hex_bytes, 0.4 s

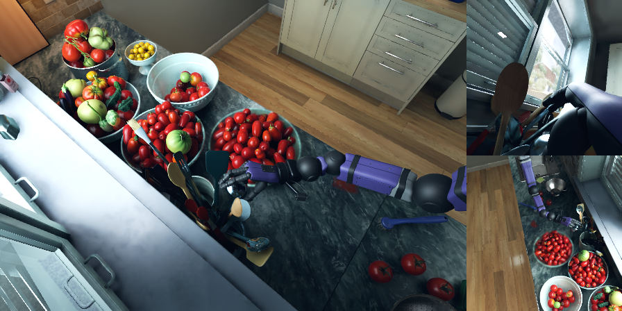R -6 716 293, -77 52 -37, -61 -77 18, 85, tips 15 -3 122, 23 97 121, 6 97 123, -9 32 78, -19 32 70. Base. Camera 929, -1 86 50, 100 1 0

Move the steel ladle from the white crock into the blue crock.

82A87F62A80080080016F800800800800800800800800800800800800800800800800800800
